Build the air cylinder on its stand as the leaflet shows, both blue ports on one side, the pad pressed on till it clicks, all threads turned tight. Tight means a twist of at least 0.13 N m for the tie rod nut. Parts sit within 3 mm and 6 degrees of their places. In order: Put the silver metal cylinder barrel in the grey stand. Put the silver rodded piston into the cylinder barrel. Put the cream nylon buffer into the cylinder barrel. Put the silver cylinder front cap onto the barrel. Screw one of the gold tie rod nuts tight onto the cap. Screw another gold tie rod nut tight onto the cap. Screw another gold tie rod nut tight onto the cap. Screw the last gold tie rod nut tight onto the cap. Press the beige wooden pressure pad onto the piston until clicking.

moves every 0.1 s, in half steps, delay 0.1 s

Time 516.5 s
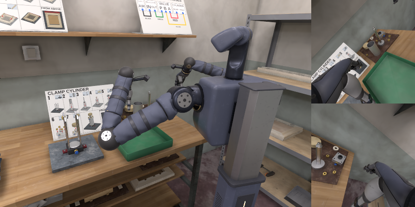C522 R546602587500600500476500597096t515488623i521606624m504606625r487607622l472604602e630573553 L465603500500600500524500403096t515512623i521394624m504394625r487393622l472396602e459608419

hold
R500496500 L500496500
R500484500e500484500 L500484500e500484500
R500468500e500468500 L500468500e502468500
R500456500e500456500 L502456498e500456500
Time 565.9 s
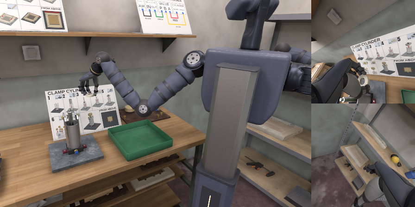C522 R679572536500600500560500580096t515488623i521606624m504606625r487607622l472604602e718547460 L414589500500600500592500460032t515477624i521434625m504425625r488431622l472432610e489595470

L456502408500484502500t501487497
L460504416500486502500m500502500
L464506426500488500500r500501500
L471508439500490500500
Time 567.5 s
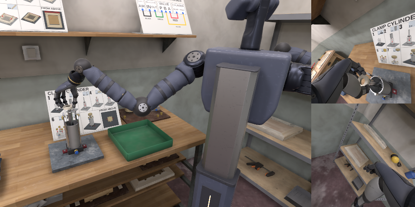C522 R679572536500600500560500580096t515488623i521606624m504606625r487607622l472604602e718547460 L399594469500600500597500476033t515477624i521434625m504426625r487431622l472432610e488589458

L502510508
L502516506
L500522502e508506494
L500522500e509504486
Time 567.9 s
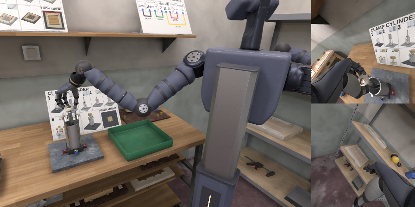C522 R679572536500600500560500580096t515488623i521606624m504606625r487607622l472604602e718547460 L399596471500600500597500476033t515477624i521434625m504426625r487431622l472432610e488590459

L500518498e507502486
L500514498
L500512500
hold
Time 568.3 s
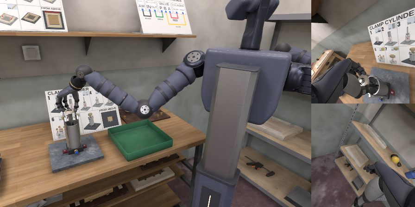C522 R679572536500600500560500580096t515488623i521606624m504606625r487607622l472604602e718547460 L399600471500600500597500476033t515477624i521434625m504426625r487431622l472432610e490591457

hold
L500500500
hold
Lt500493499i500505499
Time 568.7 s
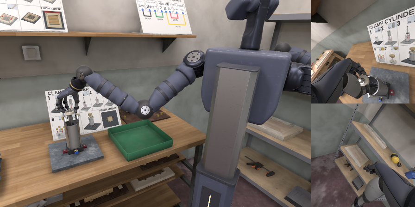C522 R679572536500600500560500580096t515488623i521606624m504606625r487607622l472604602e718547460 L399601471500600500597500476033t515477624i521434625m504426625r487431622l472432610e491592457

L502500500500500498500t500498500i500502500r500501500
L502498500t500501500i500499500m500499500r500499500l500499500
L500498500t500502500i500498500m500498500r500498500l500497500
Lt500503500i500497500m500496500r500496500l500496500
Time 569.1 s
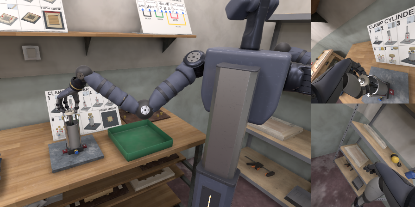C522 R679572536500600500560500580096t515488623i521606624m504606625r487607622l472604602e718547460 L399601471500600500597500476034t515478625i521433626m504425625r487431622l472432610e490591457

L500498500t500504500i500496500m500495500r500495500l500495500
L500496500t500506500i500490500m500494500r500491500l500488500
L500482500i500491500m500498500
L502466502m500501500
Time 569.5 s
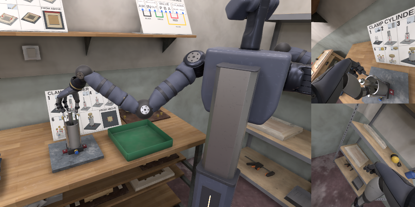C522 R679572536500600500560500580096t515488623i521606624m504606625r487607622l472604602e718547460 L399601471500600500597500476044t515483625i521427626m504420625r487425622l472424610e490591457

L513454517500498500500l501499499
L526454537500496500500
L543474562500494500500
L556500581500492500500
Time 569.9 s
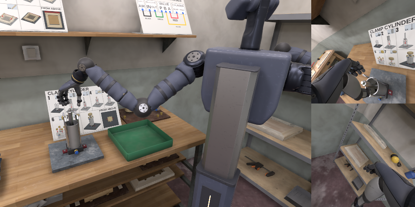C522 R679572535500600500560500580096t515488623i521606624m504606625r487607622l472604602e718547460 L402592475500600501597500478050t515485624i521421626m504420625r487420622l473418609e489589458

L560514587500490500500
L560518587500488500500
L560520587500488498500
L560522587500490498500
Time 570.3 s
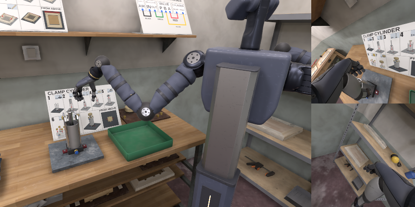C522 R679572536500600500560500580096t515488623i521606624m504606625r487607622l472604602e718547460 L415594493499600500599501485050t515485624i521421626m504421625r487420622l473418609e493598465

L560522587500490500500
L560524587500488500500
L560524587500490498500
L560524585500490498500
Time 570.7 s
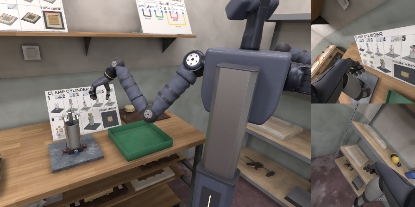C522 R679572536500600500560500580096t515488623i521606624m504606625r487607622l472604602e718547460 L428599513499600500600501494050t515485624i521421626m504421625r487420622l473418609e498605473

L560524585500490500500
L560526585500490500500
L558526585500490498500
L558526587502488498500
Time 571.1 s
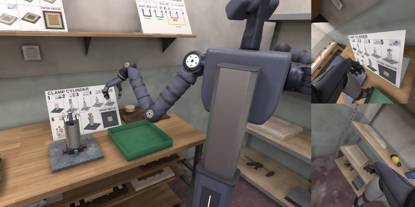C522 R679572536500600500560500580096t515488623i521606624m504606625r487607622l472604602e718547460 L441604532499600500600501502050t515485624i521421626m504421625r487420622l473418609e502609484

L560526587500488500500
L560526585500490500500e516504551
L558528585500490498500e525506559
L558528585500490498500e544510574
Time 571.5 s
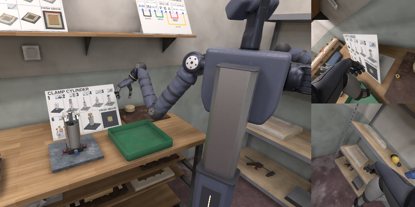C522 R679572536500600500560500580096t515488623i521606624m504606625r487607622l472604602e718547460 L454610551499600500599501511050t515485624i521421626m504421625r487420622l473418609e506611495

L560526585500490500500e552510579
L560528585500490500500e555504573
L560528585502488500500e568502577
L558528585502488500500e588498582
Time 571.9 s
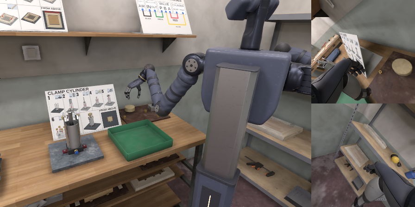C522 R679572536500600500561500580096t515488623i521606624m504606625r487607622l472604602e718547460 L467616570500600499598500519050t515485624i521421626m504421625r487420622l473418609e516612512

L558530585500490500500e598488585
L560530585500490500500e598478581
L560532583500490500500e596466577
L560532583500490500500e587456570
